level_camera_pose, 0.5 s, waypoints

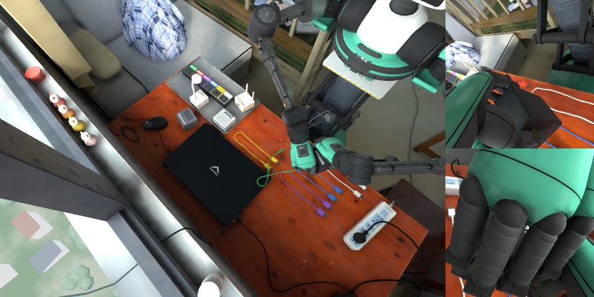R 289 783 275, 31 95 -1, 7 -3 -100, 0, tips 11 41 105, 18 57 109, 6 45 63, -10 44 56, -22 42 50. L 332 729 287, 2 100 1, 10 1 -100, 58, tips 27 -12 124, 22 -87 125, 5 -84 126, -12 -80 122, -27 -79 109. Base. Camera 878, -3 91 41, 100 3 0
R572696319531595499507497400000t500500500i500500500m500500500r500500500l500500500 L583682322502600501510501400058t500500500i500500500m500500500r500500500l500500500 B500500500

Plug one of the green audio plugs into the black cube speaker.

R576695320530595500508497400001t511525479i508469472m500500499 L582682321500600500511500401043t496444477i498538491m500518496r501509498l500502500
